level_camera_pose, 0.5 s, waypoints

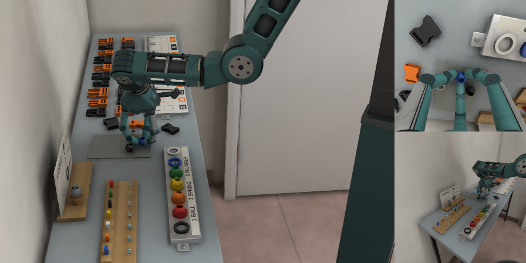R -141 715 1169, 0 100 0, -27 0 -96, 20, tips 0 -17 153, 16 9 153, -17 10 153. Base. Camera 738, 0 51 86, 100 0 0
R465679542500600500473500404020t500500500i500500500m500500500 B500500500

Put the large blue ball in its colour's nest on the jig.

R468672539500600500477500403004t500507496i491495495m507496496
